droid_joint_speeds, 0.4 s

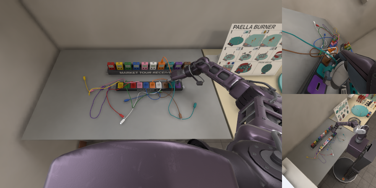R joints 51 48 -71 70 -64 58 90, 488 -193 842, 6 12 -99, 2 99 12, 6, tips 14 26 91, 15 51 92, 6 37 53, -9 36 47, -19 35 43. Torso joints 731. Base. Head 0 63. Camera 113 -3 1432, 45 0 -89, 0 -100 0

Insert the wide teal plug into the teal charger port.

[0.00, -0.05, 0.01, -0.11, 0.04, 0.10, -0.13, 1.00, 0.000, 0.000, 0.000, 0.000, 0.000, 0.000, 0.000, 0.000, 0.000, 0.000, 0.000, 0.000, 0.000, 0.000, 0.000, 0.000, 0.000, 0.000, 0.000, 0.00, 0.00]
